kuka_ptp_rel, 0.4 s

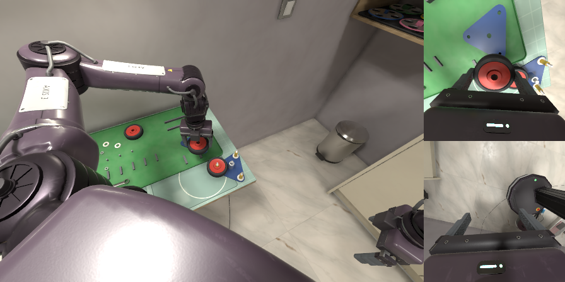R joints 128 67 -137 128 -73 4 69, 365 -290 972, 0 0 -100, -97 25 0, 110. L joints 94 61 -110 109 -74 -4 -16, 430 283 912, 0 0 -100, 44 -90 0, 89. Torso joints 772. Base. Head 30 54. Camera 119 37 1473, 51 29 -81, 50 -87 0

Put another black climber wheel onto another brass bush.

R: PTP_REL {A1 0.16, A2 0.07, A3 0.05, A4 0.07, A5 -0.15, A6 0.11, A7 0.01}
L: PTP_REL {A1 0.26, A2 -15.06, A3 0.44, A4 0.60, A5 -0.23, A6 0.70, A7 24.53}
L: GRIP(79.1)
SET_torso({t1 -0.9})
